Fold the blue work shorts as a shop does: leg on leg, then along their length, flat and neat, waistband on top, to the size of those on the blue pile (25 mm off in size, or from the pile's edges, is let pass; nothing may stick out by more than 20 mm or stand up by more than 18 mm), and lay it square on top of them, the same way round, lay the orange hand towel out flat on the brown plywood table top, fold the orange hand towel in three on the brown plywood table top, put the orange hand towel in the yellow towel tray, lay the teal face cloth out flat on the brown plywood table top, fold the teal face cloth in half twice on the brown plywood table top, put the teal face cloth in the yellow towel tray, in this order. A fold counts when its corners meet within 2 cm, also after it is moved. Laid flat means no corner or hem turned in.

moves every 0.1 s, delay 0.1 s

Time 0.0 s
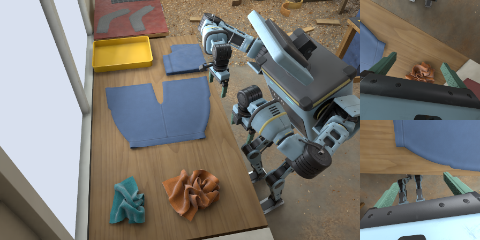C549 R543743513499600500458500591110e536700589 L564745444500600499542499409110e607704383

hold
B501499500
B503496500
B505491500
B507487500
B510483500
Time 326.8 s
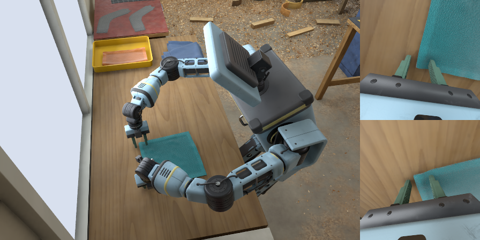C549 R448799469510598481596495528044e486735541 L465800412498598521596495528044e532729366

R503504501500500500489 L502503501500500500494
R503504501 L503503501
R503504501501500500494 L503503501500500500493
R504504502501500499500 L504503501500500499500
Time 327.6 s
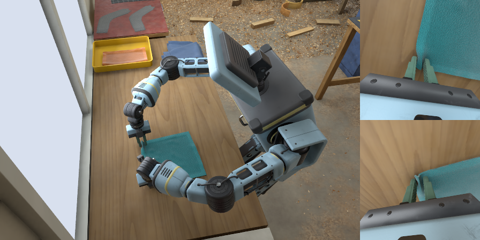C549 R450799470512598481596494528018e486735543 L467800413500598521596493528018e532729365

R503504501501500498496 L504503500501500497496
R504503501501500497500 L504503501501500497500
R503504501501500497500 L502504501501500497500
R503504501 L502503500500500498500
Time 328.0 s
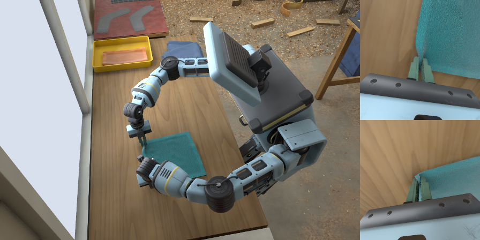C549 R451799470515597483596490528008e486735542 L468800413504597523595490528008e532730365

hold
hold
L501504500
hold
L501503500
hold
hold
hold
L501504500
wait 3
L501503500
hold
hold
L501504500
hold
hold
R501505500
L501503500
R501504500
hold
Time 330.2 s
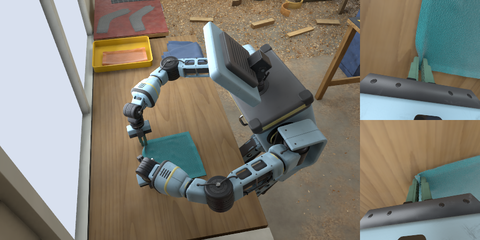C549 R452799470516597483595489528008e486735542 L469800413505597523595488528008e532730365

L501504500
hold
hold
R501504500500500499500
L501503500
hold
hold
L501504500
hold
hold
hold
hold
L501503500
hold
hold
L501504500
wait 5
L501503500
hold
hold
L501504500
hold
hold
hold
hold
L501503500
hold
hold
R504499501500499501500 L503498501500499501500
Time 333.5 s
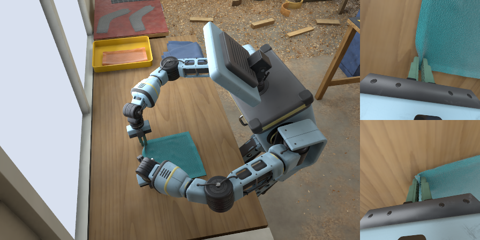C549 R452799470517597483595488528008e486735542 L469800413505597523595488528008e532730365

R507493502499499503500 L507492502499499503500
R510485503498499507500 L510484503498499507500
R512479503497499511495 L513479504497500510500
R514478504496499512500 L515477504496500512500
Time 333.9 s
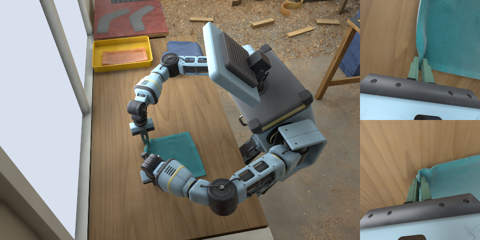C549 R455795471510598482596496529006e487733547 L472796414498598521596496529008e534727361

R516479504496500513500 L516478504496499513500
R516480505495500514500 L517480505496499514500
R517482505495499514500 L517482505496500514500
R515485504496499512500 L515486504496500512500
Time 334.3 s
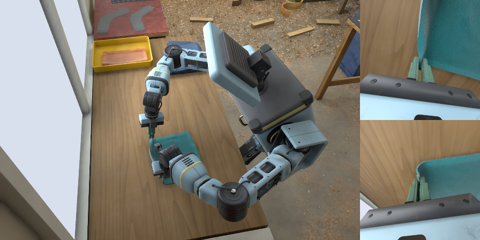C549 R462786473490596475594518529004e490728558 L479786416477596515594518530008e541718353

R511490502497500509500 L511491503497500508500
R505496501 L506496502499500504500
hold
hold
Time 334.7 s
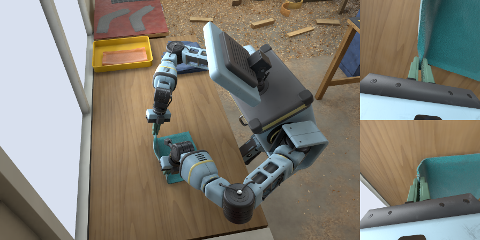C549 R466782474479594472591529529004e493727565 L483783418467594512591529529008e544715350

hold
hold
R500500500500500501500 B499500500
B490500500
B475500500
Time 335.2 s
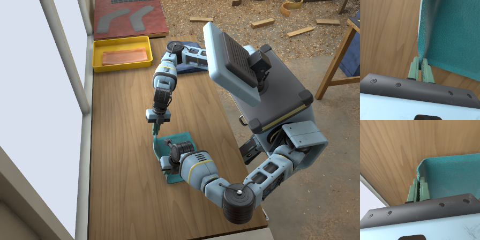C549 R466782474479594472591529529004e493727565 L483783418467594512591528529008e544715350

B461500501
L505497501499500501500 B453500501
B455500500
B466500500
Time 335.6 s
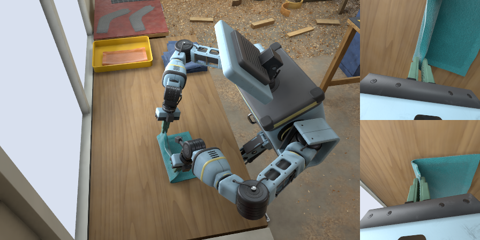C549 R480782478479594472591529529004e507727569 L498783422467594511591529529008e558715354

B482500500
L496502499
hold
hold
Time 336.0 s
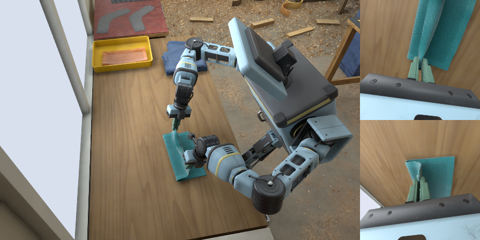C549 R490782481479594472591529529004e516727572 L507783425467594511591529529008e568715357

hold
hold
hold
hold
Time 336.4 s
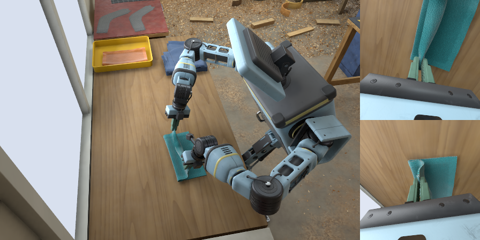C549 R489782481479594472591529529004e516727571 L506783424467594511591529529008e567715357

hold
R503502500499500503500 L503502500499500503500
R507505501498500506500 L507505500498500506500
R511509501497500509500 L511509500497500509500
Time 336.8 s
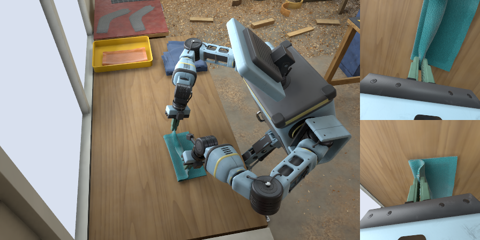C549 R489782481478593472591531529004e516727572 L507783424465593511591530529008e567715356

R513511501496500510500 L513512501497500510500
R514512502496500510500 L515513502497500510500
R514513503497500510500 L514513503497500510500
R514514504497500509500 L514514503497500509500
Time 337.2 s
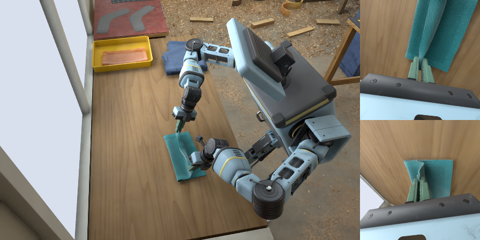C549 R494787481465588467586544527004e518731576 L512788425453588507586544527008e569718354

R513514503497500508500 L513514504497500508500
R513514503497500507500 L514515504498500507500
R513513504498500506500 L513514504498500506500
R511511503499500505500 L511512502498500505500e498510502
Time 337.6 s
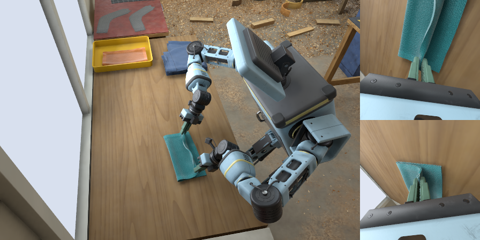C549 R500793483455581464579556525004e521737579 L518794427442581504579556525008e569725354

R508509502499500504500 L508509502499500503500
L504505501
R501501500 L501502500500500500495
L500500500
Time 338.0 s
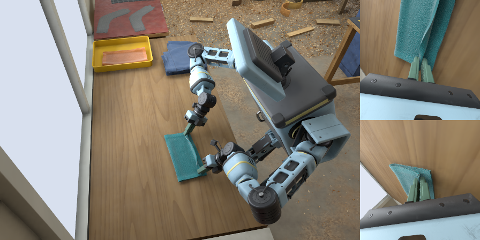C549 R504797484450578462576560524004e523741580 L522798427438578502576560524007e569729355

hold
hold
hold
R500500500500499500500 L501500500500499501500
R499500500500498500500 L502500501
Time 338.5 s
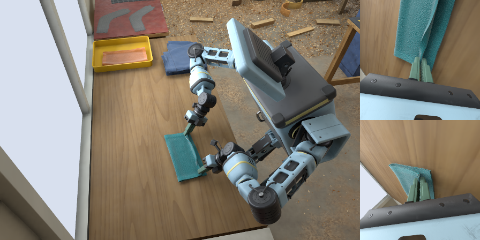C549 R504797484450578462576560524004e523741580 L522798427438578502576560524004e569729355

R499500500500498500500 L503499502500498500500
R499500500500498500500 L503499501500498500500
L502500501
hold
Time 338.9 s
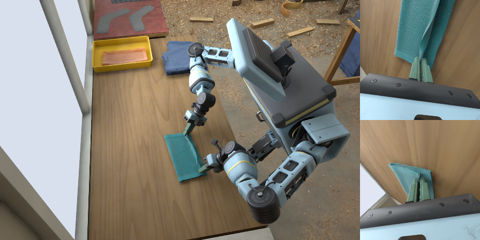C549 R504797484452578461576560527004e523740580 L523797428437578501575560526004e568730355

hold
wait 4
R498498500499500501510e500497500 L499499499500500500510
R497497499499500501520e499496499 L497497498500500500519
R496496498 L496496498
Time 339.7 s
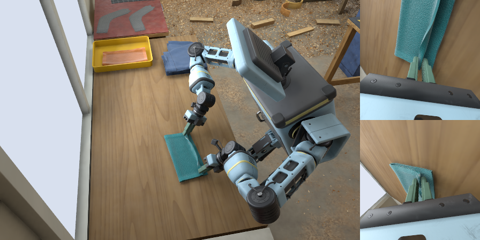C549 R503796484451578461575560526016e523740581 L523797428437578501575560526017e568730356

R496497498500500500511 L496498498500499500511
R495497499 L495497498
R496497499 L497498499500500499500
L497498499
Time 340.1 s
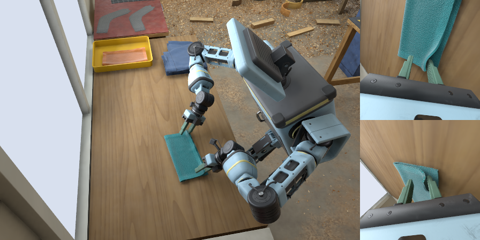C549 R501795483451578461575561526034e522738580 L521796427437578500575560527034e568728355

hold
L500500500
R500500500
hold
R503501501502501497500 L503501502501500497500
R507501502503501493503 L507501503502500494503
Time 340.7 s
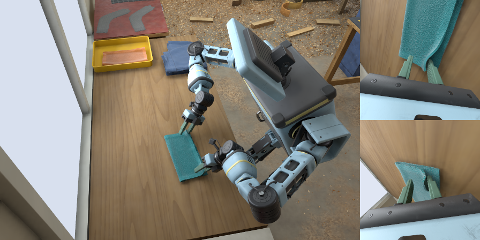C549 R501794483451578461575561526034e522738580 L520795427438578500575560526034e568728355

R510501502504500490500 L510501503503500490500
R512502504505500487500 L513502504505501487500
R513502504505500486500 L513502504505501486500
R513502504505500485500 L513502504505500485500e501491499
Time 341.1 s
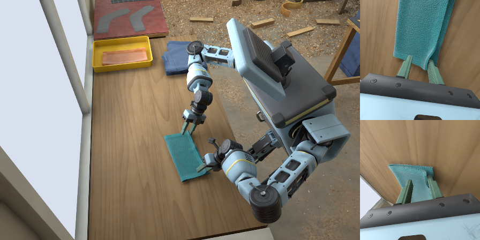C549 R505795484462586466583548528037e521736579 L525796428449586505583547529037e569726354

R515502505505500485500 L515502505505500485500e500491500
R517501506505500485504 L517501506505500485503
R516500505505500487500 L515500505505500487500
R511498503504500489500e497493496 L512499504504500489500
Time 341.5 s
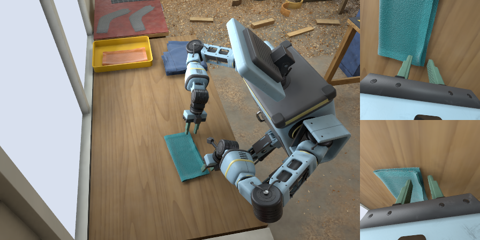C549 R512796486483595472592526531041e520734578 L531797430470595511591526531040e570723354

R506495502503500492500 L507496502503500492500
R502491501502500495500 L502490501502500495503
R500485500501500497500 L500485500501500497500
R498481500501500498503 L499481500501500498500
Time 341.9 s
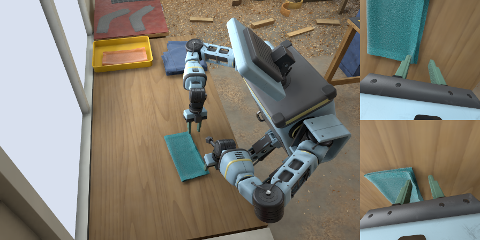C549 R515794487495597477594512532041e519731576 L534795432482597516594512532043e570721353

R498482500501500498500 L498482499500500498500
R498486499 L498486499500500498500
R499493499500500499500 L499491500
R500498500
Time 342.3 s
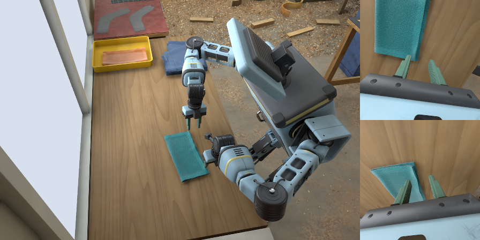C549 R514786487498597478594509532044e518728576 L534787431485597517594509532043e571717353

hold
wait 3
L499501500
hold
hold
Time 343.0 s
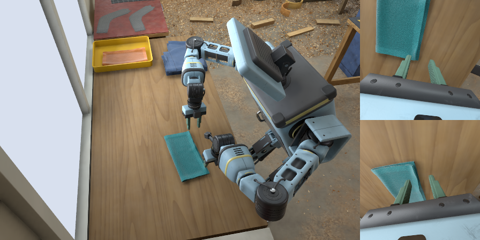C549 R514786487498597478594509532044e518727576 L534787431485597517594509532043e571717353

hold
R502497496501496501500 L497497495500497498500
R504495491501492502500 L493495489500493497500
R505493486501488503500 L489493484501489495500
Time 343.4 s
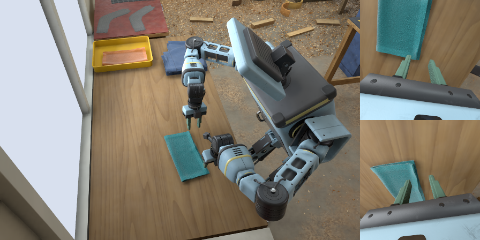C549 R515785486498598478593510536044e518727575 L533786430486598516593508535043e571717353

R507492483501486504500 L487491482501487494500
R508492481501484505500e490493478 L486491481500486493500
R508493480501483505500e490491477 L486492481500485493500
R507494480501484505500 L487494483501485493500
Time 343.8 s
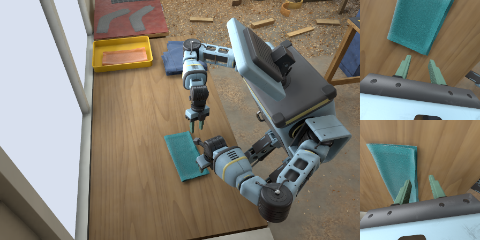C549 R518781478496598479582515555044e514725567 L527782422492599515585499553043e573716351

R507494480501484505500 L487495485501485493500e500496500
R506495480501484505500 L488496486500485493500e497496503
R506496480502484504500 L488496488500485493500e496497504
R506496479502484505500 L489496490500485493500
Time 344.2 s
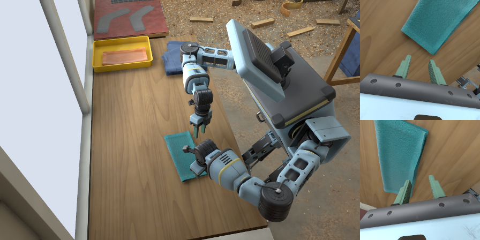C549 R521779469494598480565519574044e510723557 L522780416500599515570490571043e573715351

R506499478501483505500 L490499492500485493500
R505500479501483505500 L490500494500486493500
R505500479502484504500 L490499496500485494500
R505501479504485504500 L491500498499484495500
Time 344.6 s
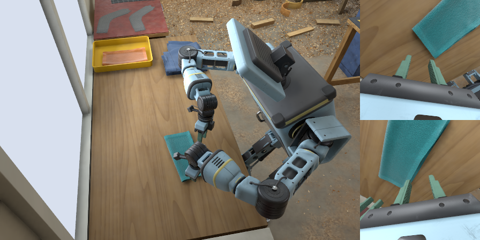C549 R523778460492598482542520588044e508721546 L517779412507599516551483585043e571714353

R505502479505485504500 L491502498498484496503
R505503479505485504500 L491504499497484496500
R504504479505485504503e501495470 L491505500497484496500
R503506479505486504500e503494468 L492506501498484496500
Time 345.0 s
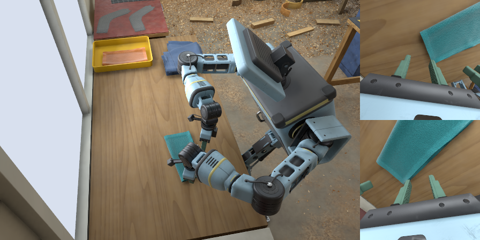C549 R525780450490599487520515597044e507720532 L513780412510598514527484595046e568714356

R503507478505485504500e504497468 L492506501498484495500
R503508478505485504500 L492508502498484495500
R503509478505485504500 L492510503497483496500
R502510477505485504500 L493510505497484496500
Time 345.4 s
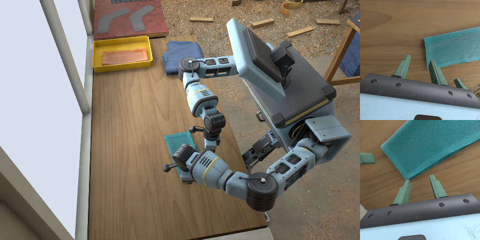C549 R526783441486599493497507600047e509719519 L510784412513598514502486599046e564715360

R502512476506485504500 L493511506498484496500
R502512477505486505500 L493512508498484496500
R501512478505486504500 L494513509498484496500
R501511481504488503500 L496511509498487497500
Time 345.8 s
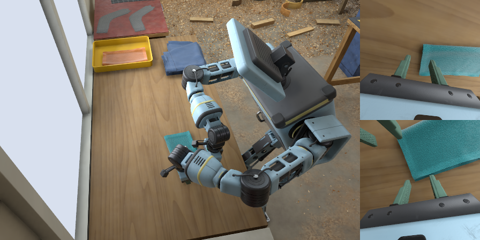C549 R527788431481598498475498597047e513720505 L507789415516598514477490597046e560718365

R501508486503491502500 L497508506498491498500e494499509
R500504493 L498504503499495499500e497498505
R500501498500499501500
hold
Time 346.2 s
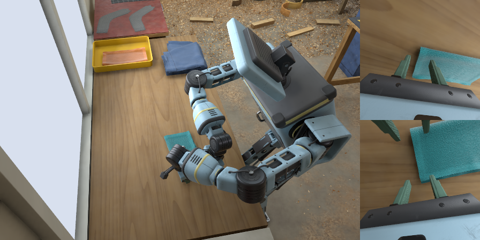C549 R527791426479598500465493593047e516721498 L505792418517598514465493593046e558718368

hold
L500500500
hold
R498502502 L500502500
R495505504499500500500 L500505501
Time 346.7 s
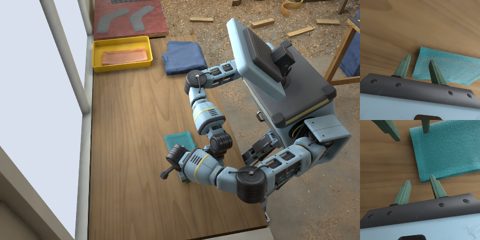C549 R527791426478598499465493593047e516721498 L505792418517598514465493593046e558719368

R494508505 L499508501499500500500
R496510504 L499510501
R498511502 L500511500
R499511500 L500511500
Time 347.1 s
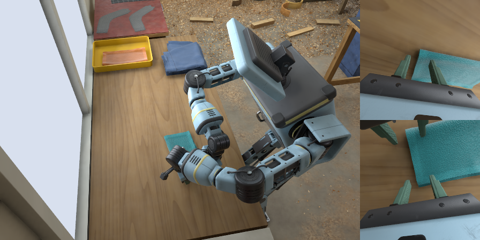C549 R525794428478598499465494593047e515723500 L505795418517598513465494593046e557720369

R500509500 L500509500
hold
hold
hold
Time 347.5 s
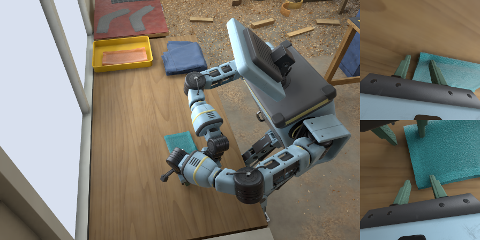C549 R525797428478598499465494593047e515725500 L505798418517598513465494593046e557722369

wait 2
R500501500 L500502500
R499503500 L500503500
R499504500 L501504501
R499504500 L501504501
